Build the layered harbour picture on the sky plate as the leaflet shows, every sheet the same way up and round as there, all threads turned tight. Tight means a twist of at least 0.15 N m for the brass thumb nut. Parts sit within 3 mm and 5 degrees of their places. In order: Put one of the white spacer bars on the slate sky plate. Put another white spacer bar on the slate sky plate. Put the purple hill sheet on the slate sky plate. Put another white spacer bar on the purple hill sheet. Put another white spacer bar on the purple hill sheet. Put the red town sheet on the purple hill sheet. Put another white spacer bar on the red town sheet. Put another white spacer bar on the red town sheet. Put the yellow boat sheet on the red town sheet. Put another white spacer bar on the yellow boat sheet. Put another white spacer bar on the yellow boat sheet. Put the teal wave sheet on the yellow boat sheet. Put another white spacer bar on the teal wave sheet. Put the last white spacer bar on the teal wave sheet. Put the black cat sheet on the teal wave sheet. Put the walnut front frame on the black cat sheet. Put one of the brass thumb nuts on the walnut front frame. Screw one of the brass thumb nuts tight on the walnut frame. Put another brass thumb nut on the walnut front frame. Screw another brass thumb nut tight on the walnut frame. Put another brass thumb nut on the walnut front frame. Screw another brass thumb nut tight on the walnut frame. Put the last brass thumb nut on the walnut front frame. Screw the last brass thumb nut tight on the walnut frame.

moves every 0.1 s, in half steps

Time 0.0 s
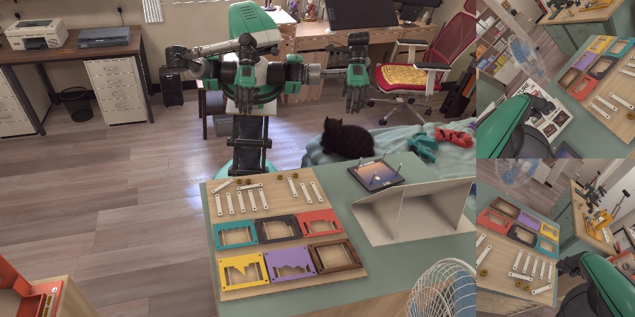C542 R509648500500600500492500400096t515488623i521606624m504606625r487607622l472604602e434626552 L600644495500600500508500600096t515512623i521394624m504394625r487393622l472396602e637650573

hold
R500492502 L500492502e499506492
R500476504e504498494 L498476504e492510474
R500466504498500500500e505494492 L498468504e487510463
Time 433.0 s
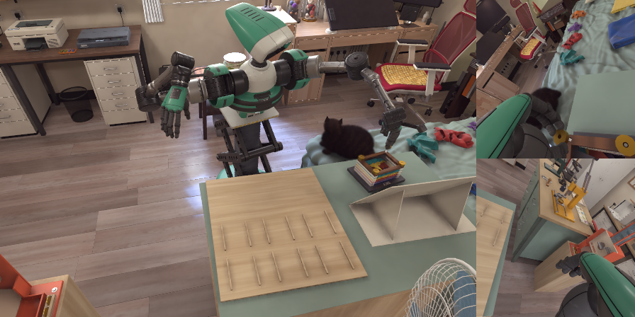C542 R448654471500600500474500403096t515488623i521606624m504606625r487607622l472604602e401661532 L661701501500600500442500419017t516470624i524438625m506439625r490457556l478458551e629639562

Lt500493498i499505499m500503499
hold
Lt500492498
L500500500
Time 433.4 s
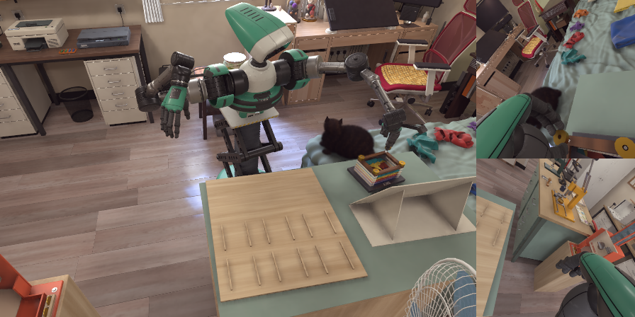C542 R448654471500600500474500403096t515488623i521606624m504606625r487607622l472604602e401661532 L661702501500600500443500418018t515471624i524438626m506438625r490457556l478458551e629639562

L500504502500500498500
L498510502
L498514502
L500514500
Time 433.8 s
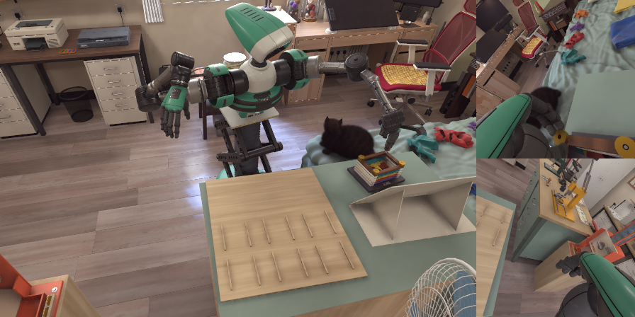C542 R448654471500600500474500403096t515488623i521606624m504606625r487607622l472604602e401661532 L661704501501600500443501418018t515471624i524438626m506438625r490457556l478458551e629640562

hold
L500502500
hold
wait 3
L500502500
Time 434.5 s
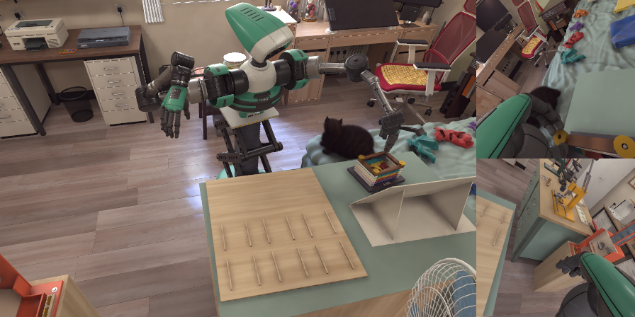C542 R448654471500600500474500403096t515488623i521606624m504606625r487607622l472604602e401661532 L661705501501600500443501418018t515471624i524438626m506438625r490457556l478458551e629640562

L500506500500506502500t501491498e500496500
L502504500500536502500e510484523
L502500500500568502500
L502500502500596500500t501490498i499506498m500504498e540490577
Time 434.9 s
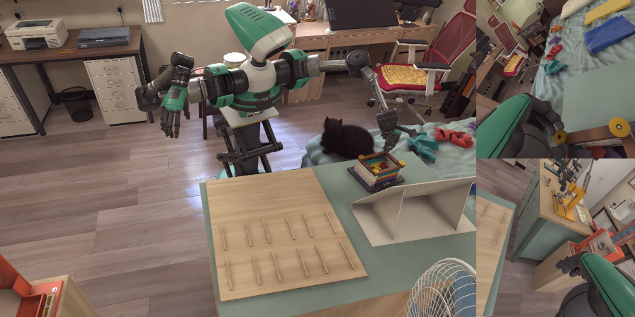C542 R447654471500600500474500403096t515488623i521606624m504606625r487607622l472604602e401661532 L661705501500600500419500441018t515471624i523438626m506438625r490457556l478458551e632638567

L502502502500610500500t501489497m500505498e549512601
L502502500500614500500t501487497i499507498e548528607
L502502500500612500500e540538605
L500502500500608500500
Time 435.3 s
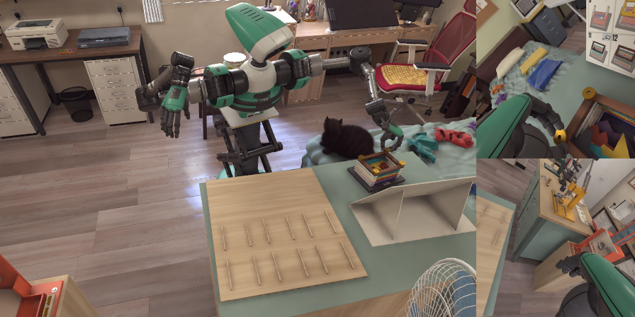C542 R448654471500600500474500403096t515488623i521606624m504606625r487607622l472604602e401661532 L661705501500600500402500518017t516471624i523438625m506439625r490457556l478458551e641642588

L500502500500604500500t501487496
L502502500500600500500
L502502500500600500500
L500502500500598500500
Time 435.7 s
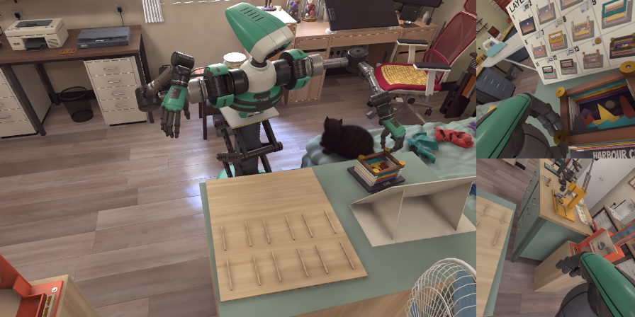C542 R448654471500600500474500403096t515488623i521606624m504606625r487607622l472604602e401661532 L661705501501600501439500579017t516470624i523438626m506439625r490457556l478458551e643649604

L500502500500594502500e502514528
L500502500500592502500
L500502500500590502500
L500502498500590500500
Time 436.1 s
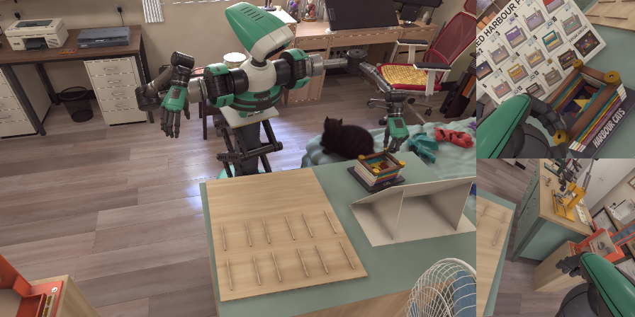C542 R448654471500600500474500403096t515488623i521606624m504606625r487607622l472604602e401661532 L661705501500600501492499600017t516470624i523438626m506439625r490457556l478458551e644652607

L500500498500596500500e503522452
L498500498500602500500
L498502498500612502500
L498500498500616500500
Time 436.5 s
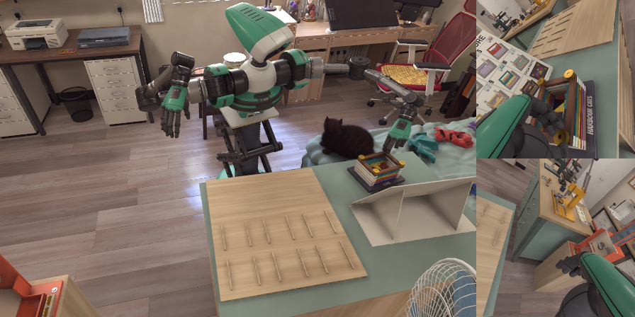C542 R448654471500600500474500403096t515488623i521606624m504606625r487607622l472604602e401661532 L662706501500600500568500574017t517470624i523438626m506439625r490457556l478458551e644655593

L498500498500612500500t499487497
L498500498502602500500
L498500500502570500500
L496500500502532500500
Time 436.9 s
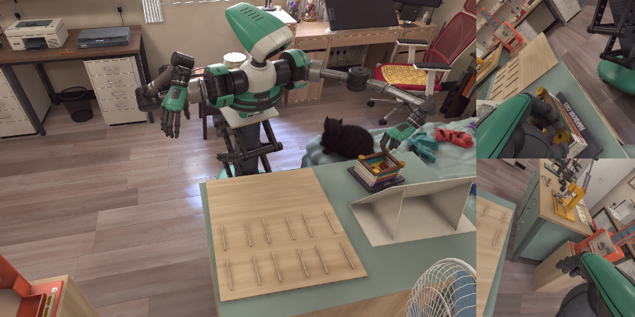C542 R448654471500600500474500403096t515488623i521606624m504606625r487607622l472604602e401661532 L661706501500600499597501523016t517470624i523438626m506440625r490457556l478458551e636657569

hold
hold
Lt498488496m500503499
L500500502504494498500t499495498i500503499m500501499
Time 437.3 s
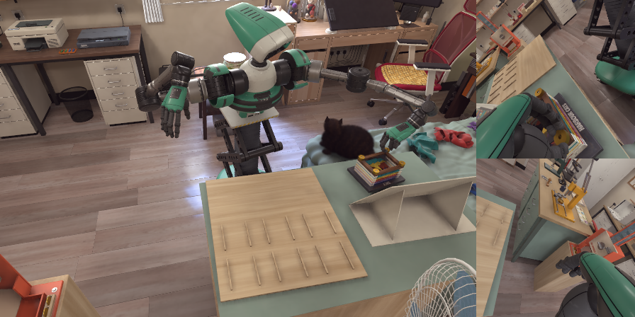C542 R448654471500600500474500403096t515488623i521606624m504606625r487607622l472604602e401661532 L661706501500600499598501522017t516471624i523438626m506440625r490457556l478458551e636657567

L502500502502468500500t501500500i500499500m500499500
L502502504502436500500t501501500
L502502504500408500500t501501500i500498500m500498500e543494623
L500502504500394500500t501502500i500498500m500498500
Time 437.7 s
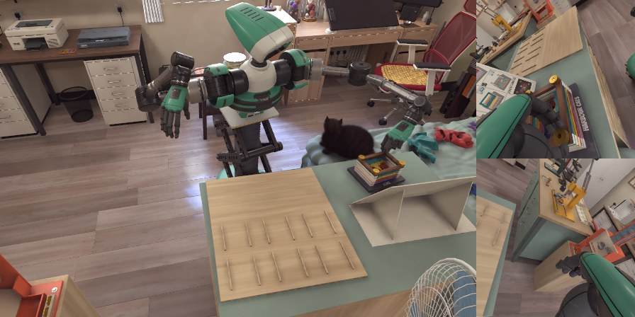C542 R448654471500600500474500403096t515488623i521606624m504606625r487607622l472604602e401661532 L662706501501600501575499566021t516472624i524436626m506437625r490457556l478458551e642657583

L498500504498388500500t500504500i500496500m500497500
L498500504498390500500t499503500i500495500m500493500r500500503l500501501
L498498502498398500500i500496500m500495500r500501504l500502505
L498498500498404500500i500498500r500502507l500501504
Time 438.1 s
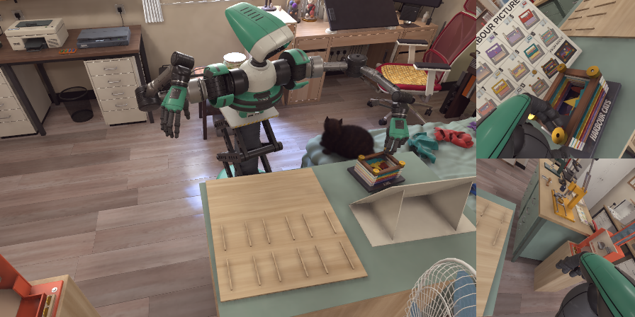C542 R448654471500600500474500403096t515488623i521606624m504606625r487607622l472604602e401661532 L661706502500600501510499600030t516476624i524431626m506431625r490458559l478460554e644656604

L498498498498408500500r500501504l500501503e498490534
L498500498498408500500r500499503l500500502
L500500500500408498500r500500502
L500500500500400498500r500501503l501500502
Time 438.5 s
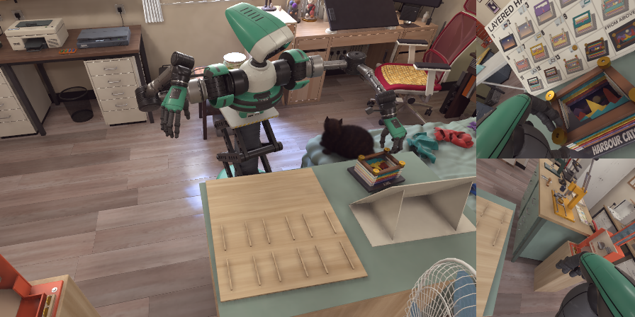C542 R448654471500600500474500403096t515488623i521606624m504606625r487607622l472604602e401661532 L661706502500600500447500585030t516476624i524431626m506431625r490459564l478460557e644655608

L500500498500392500500
L502498498500386500500l501500502e499478424
L500498498502386498500
L502496498504386498500
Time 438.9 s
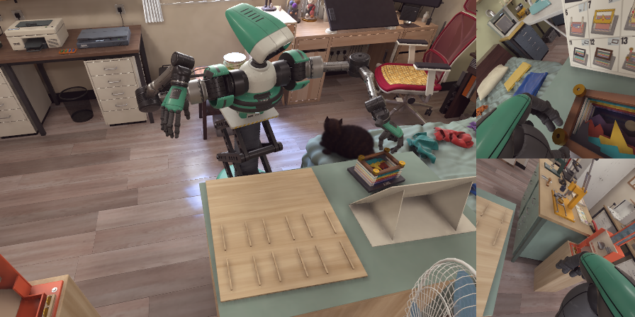C542 R448654471500600500474500403096t515488623i521606624m504606625r487607622l472604602e401662532 L661706501500600499402500521030t516476624i524431626m506431625r490460566l479460559e644651595

L500498498502386500500l500501501e476482387
L500498500502384500500
L498496500502384500500
L496504500504386502500e454500397
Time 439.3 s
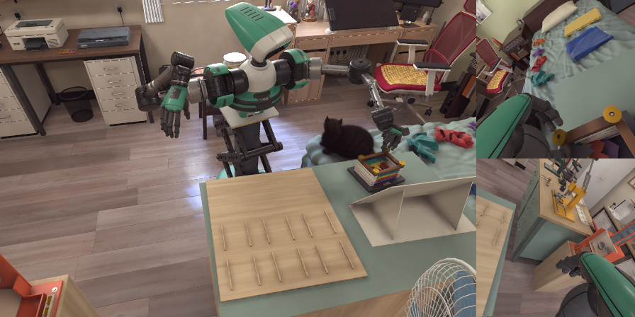C542 R448654471500600500474500403096t515488623i521606624m504606625r487607622l472604602e401661532 L661706501500600498413499451030t516476624i524431626m506431625r490460566l479461560e638650574

L498504498504388502500e443482400
L500498498502392500500e439486408
L500496500502402500500e438502420
L500498502500438500500
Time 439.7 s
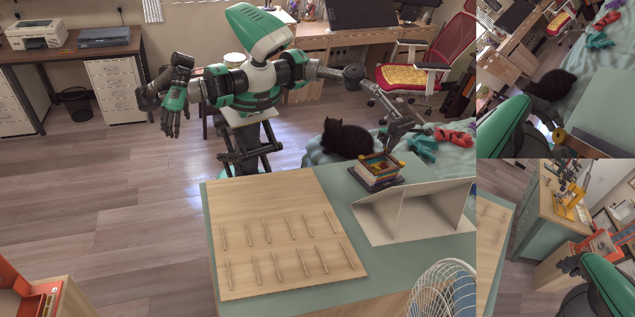C542 R448654471500600500474500403096t515488623i521606624m504606625r487607622l472604602e401661532 L661706501500600500478500402030t516476624i524431626m506431625r490460566l479461560e626648555

L500498500500476500500
L500498502500496500500
hold
hold
L500500500t499498500i500504500m500502500
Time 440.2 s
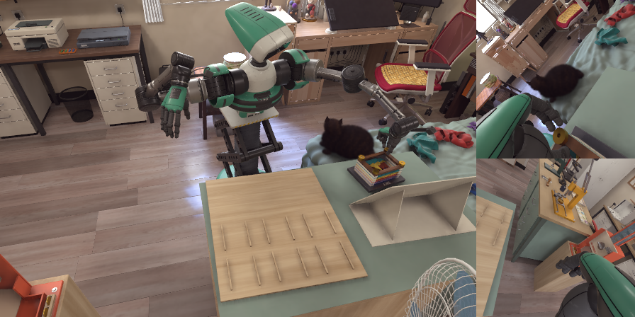C542 R448654471500600500474500403096t515488623i521606624m504606625r487607622l472604602e401661532 L661706501500600500482500402030t516476624i524431626m506431625r490460566l479461560e624649553

L502500502t499495500i500506500m500505500
Li500506500
L500500500500506500500t500495500i500506500m500505500
L500500500500534500500t500496500i500505500m500505500e516478523
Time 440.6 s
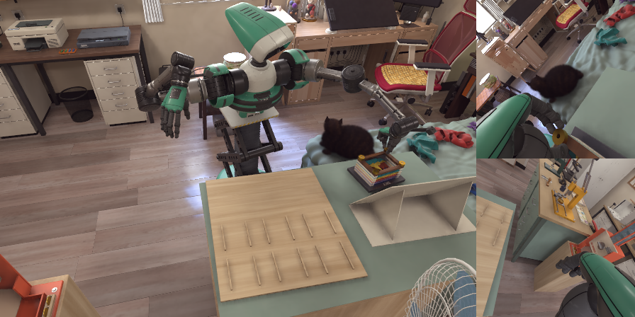C542 R448654471500600500474500403096t515488623i521606624m504606625r487607622l472604602e401661532 L661706501500600500481500402020t515471624i524436626m506435625r490460566l479461560e625649553

L500500500500568500500t500496500i500502499m501500500
L500500502500598500500t500497499i499504499m500502499
L500500502500612500500t501492497i499505498m500504498r500500498l500499498e544458583
L500500504500618500500t501488496i499508498m499507497r500500497l501500497
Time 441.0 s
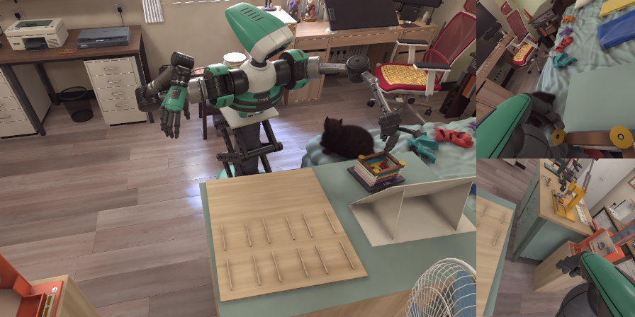C542 R448654471500600500474500403096t515488623i521606624m504606625r487607622l472604602e401661532 L661706501500600500427500432018t515471624i524438626m506437625r490460565l479461559e633641566

L498500504502618500500t501487496l501500497e543492601
L498502504502616500500r500500497l501499497
L500502502500612500500r500500497l501500497
L500500504500606500500t499487497l500500498e529538602
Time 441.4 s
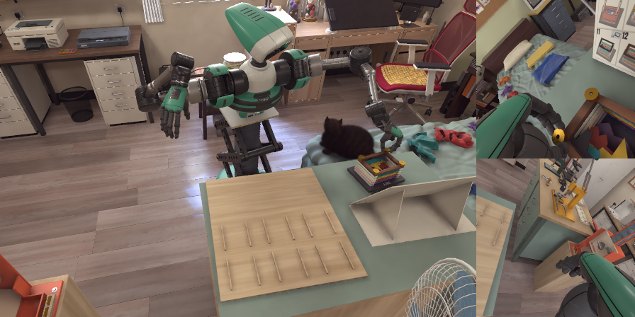C542 R448654471500600500474500403096t515488623i521606624m504606625r487607622l472604602e401661532 L661706501500600500400500509016t516470624i524439626m506438625r490460561l479460555e641642587

L500502504500602500500r500500497l500500498
L502502504500600500500
L502502504500600502500t498488496i498508497r500499497l500499498
L502502504500596502500
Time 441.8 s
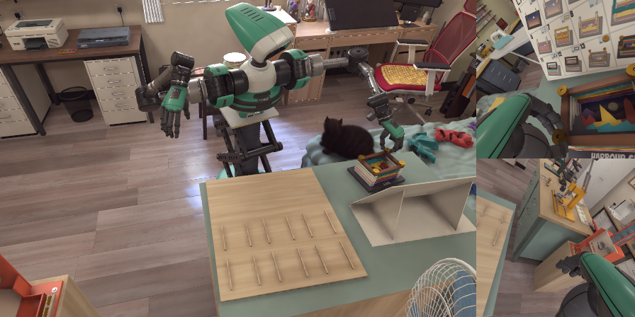C542 R448654471500600500474500403096t515488623i521606624m504606625r487607622l472604602e401661532 L661706501501600501432500574016t516469624i524438626m506437625r490460558l479460553e644649604

L502502504500590502500
L504502504500588502500r499499499l500499499e501510512
L504502504500588502500
L504500502500588502500
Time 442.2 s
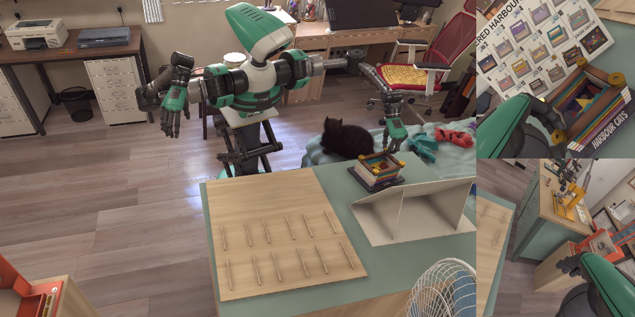C542 R448654471500600500474500403096t515488623i521606624m504606625r487607622l472604602e401661532 L661706501501600501483499598016t515469624i524439625m506437625r490459557l478459552e644652607

L504500502500594502500t500489497r500499499l500499499
L504500502500600502500e501520436
L504502500500608502500
L504502500500616504500
